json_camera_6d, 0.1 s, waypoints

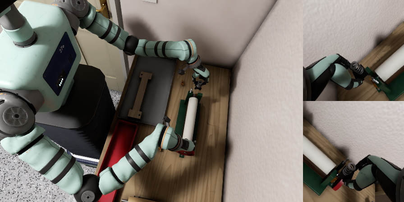R 136 192 840, 0 36 93, 97 21 -8, 14, tips 13 21 104, 13 58 105, 5 38 53. L 225 -87 955, -3 51 86, -97 -21 9, 14, tips 13 -21 104, 13 -58 105, 5 -38 53. Base. Camera 1795, 2 -44 -90
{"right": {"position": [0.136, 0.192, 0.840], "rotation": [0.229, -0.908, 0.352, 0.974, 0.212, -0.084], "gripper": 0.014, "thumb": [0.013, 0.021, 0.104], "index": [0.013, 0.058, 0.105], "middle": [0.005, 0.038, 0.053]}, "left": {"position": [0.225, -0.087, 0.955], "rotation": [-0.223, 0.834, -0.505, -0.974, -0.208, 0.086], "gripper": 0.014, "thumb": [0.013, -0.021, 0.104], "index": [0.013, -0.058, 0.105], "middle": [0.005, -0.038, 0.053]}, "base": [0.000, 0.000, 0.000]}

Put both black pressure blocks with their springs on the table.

{"right": {"position": [0.090, 0.226, 0.843], "rotation": [0.227, -0.901, 0.370, 0.974, 0.211, -0.086], "gripper": 0.000, "thumb": [0.015, 0.039, 0.099], "index": [0.015, 0.040, 0.100], "middle": [0.005, 0.038, 0.052]}, "left": {"position": [0.236, -0.105, 0.998], "rotation": [-0.230, 0.839, -0.492, -0.973, -0.217, 0.085], "gripper": 0.000, "thumb": [0.015, -0.040, 0.098], "index": [0.016, -0.041, 0.099], "middle": [0.005, -0.038, 0.053]}, "base": [0.000, 0.000, 0.000]}
